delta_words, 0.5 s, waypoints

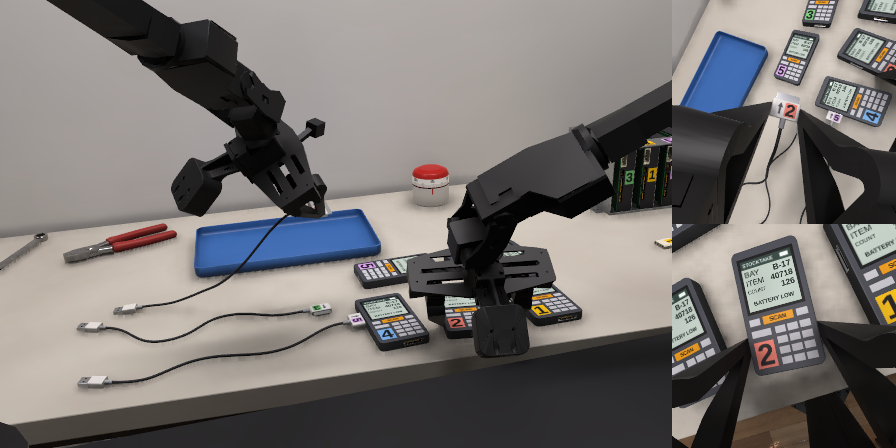R 128 413 717, -1 87 49, 100 0 3, 59. L -48 284 778, 31 80 51, 38 39 -84, 25. Camera 427, -2 37 93, 100 7 0

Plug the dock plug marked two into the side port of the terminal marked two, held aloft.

R left 17 up 44 away 12 tipaway 4 ccw 4 tipleft 3 close 10 L away 1 tipaway 0 close 10
